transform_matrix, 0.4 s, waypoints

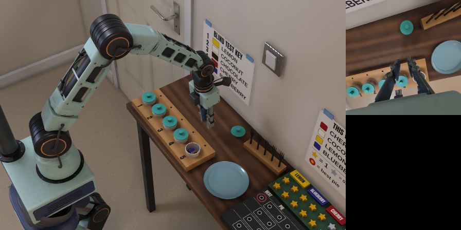R 555 -70 927, 12 0 -99, -1 -100 0, 24. Base. Camera -136 -929 2164, 36 57 -74, 83 -56 -2
matrix: 0.993 -0.007 0.117 0.555 -0.006 -1.000 -0.004 -0.070 0.117 0.004 -0.993 0.927; gripper: 0.024
base: 0.000 0.000 0.000

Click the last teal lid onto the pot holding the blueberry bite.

matrix: 0.990 -0.008 0.144 0.656 -0.007 -1.000 -0.005 -0.109 0.144 0.003 -0.990 0.887
